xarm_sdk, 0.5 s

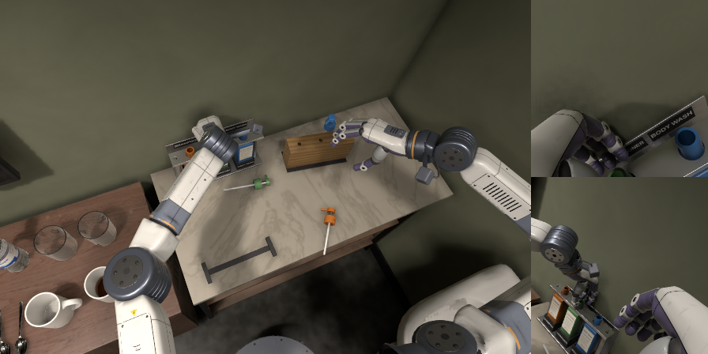R 499 -301 346, 19 43 -88, 84 39 37, 62, tips 15 8 124, 21 85 125, 4 86 125, -13 86 122, -28 88 109. L 740 -68 165, 7 -11 -99, -100 0 -7, 33, tips 15 -24 124, 21 -72 125, 4 -73 125, -13 -72 122, -27 -75 110. Camera 219 86 1055, 37 -24 -90, -39 -92 8
right.set_servo_cartesian([498.9, -301.1, 346.1, 157.0, -16.5, 121.8])
right.set_gripper_position(551)
right.move_thumb(14.9, 8.2, 124.5)
right.move_index(20.9, 85.3, 125.3)
right.move_middle(4.0, 85.5, 124.9)
right.move_ring(-12.6, 86.0, 121.7)
right.move_little(-27.8, 87.8, 109.3)
left.set_servo_cartesian([739.7, -68.2, 164.9, -175.7, -6.5, -90.5])
left.set_gripper_position(293)
left.move_thumb(15.2, -24.3, 123.9)
left.move_index(20.9, -71.7, 125.0)
left.move_middle(4.1, -73.1, 125.2)
left.move_ring(-12.6, -71.9, 122.1)
left.move_little(-27.3, -74.5, 109.6)

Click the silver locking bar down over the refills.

right.set_servo_cartesian([499.0, -301.2, 346.1, 157.0, -16.5, 121.8])
right.set_gripper_position(549)
right.move_thumb(15.0, 7.8, 124.5)
right.move_index(20.9, 85.8, 125.2)
right.move_middle(4.0, 85.4, 124.9)
right.move_ring(-12.6, 86.1, 121.7)
left.set_servo_cartesian([739.7, -68.3, 164.8, -175.7, -6.5, -90.5])
left.set_gripper_position(63)
left.move_thumb(17.0, -46.4, 118.4)
left.move_index(20.1, -55.4, 122.2)
left.move_middle(4.1, -61.8, 123.4)
left.move_ring(-12.6, -67.3, 121.2)
left.move_little(-27.4, -69.1, 109.5)
